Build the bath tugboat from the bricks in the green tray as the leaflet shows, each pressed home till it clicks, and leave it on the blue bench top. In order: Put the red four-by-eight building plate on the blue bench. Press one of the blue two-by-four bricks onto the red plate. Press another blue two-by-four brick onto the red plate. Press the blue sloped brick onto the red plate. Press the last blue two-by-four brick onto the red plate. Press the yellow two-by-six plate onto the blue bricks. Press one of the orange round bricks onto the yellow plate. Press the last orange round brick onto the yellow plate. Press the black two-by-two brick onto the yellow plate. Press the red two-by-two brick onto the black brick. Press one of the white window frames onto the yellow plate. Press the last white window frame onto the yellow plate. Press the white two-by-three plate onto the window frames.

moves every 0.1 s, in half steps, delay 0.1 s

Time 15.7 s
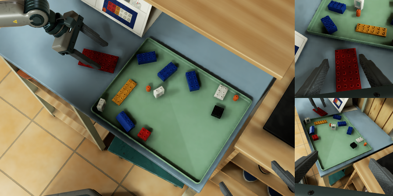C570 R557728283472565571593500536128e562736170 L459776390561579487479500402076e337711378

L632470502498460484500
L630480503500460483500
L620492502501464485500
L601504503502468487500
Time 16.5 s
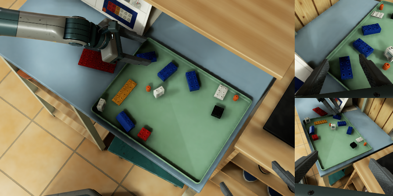C570 R558728283472565571593500536128e562736170 L496773391571569513518500402076e363715382

L500506500
hold
hold
L497516499500500500470
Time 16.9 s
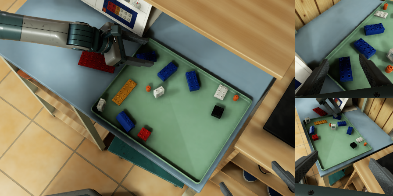C570 R557728283472565571593500536128e562736170 L497775391571568515520500402076e364718382

L497530499e506512498
L497538499499502498500
L497532499
L497522499
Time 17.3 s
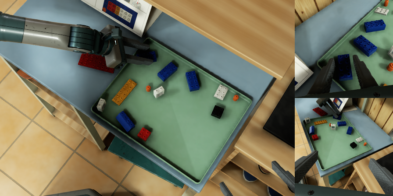C570 R557728283472565571593500536128e562736170 L497780391572568514520500402046e365719382

hold
hold
L497498499
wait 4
L496498499
hold
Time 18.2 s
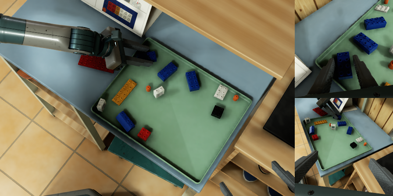C570 R557728283472565571593500536128e562736170 L497782391572568514519500402046e364721381

hold
hold
L497498499500500500460
L497498499500500500460
L497496499500500500463
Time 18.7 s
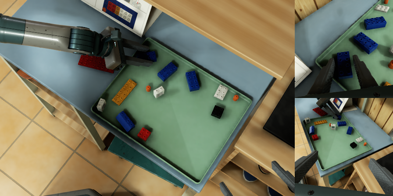C570 R557728283472565571593500536128e562736170 L497782391572568514519500402037e364721381

hold
hold
hold
L497494499
L494474500500504500500
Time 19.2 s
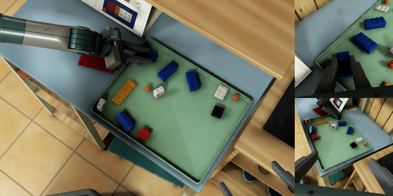C570 R557728283472565571593500536128e562736170 L497782391572568514519500402030e364721381

L483452500500508500500
L448442502500520500500
L408448503500530500500
L377466507500538500500
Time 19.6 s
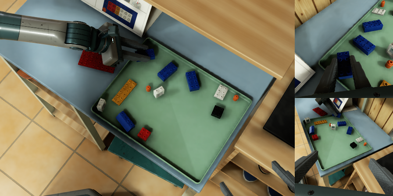C570 R558728283472565571593500536128e562736170 L494776391572568511515500401030e361717382

L365480508499540498500
L365494508497540499500
L370502506497538499500
L391514503499534498500
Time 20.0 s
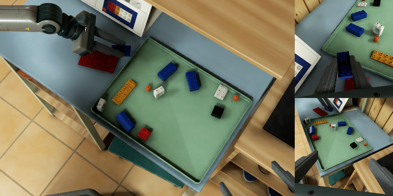C570 R557728283472565571593500536128e562736170 L473772393573568495493500400030e341712379

L413526501499530498500
L445534500500520500500
L470534500500512500500
L489524498500506500500
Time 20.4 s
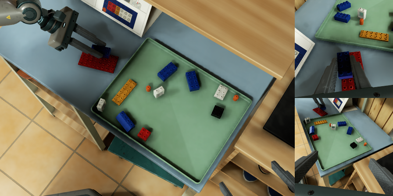C570 R557728283472565571593500536128e562736170 L457776393572568482476500403030e331716375

hold
L497502499
hold
hold
hold
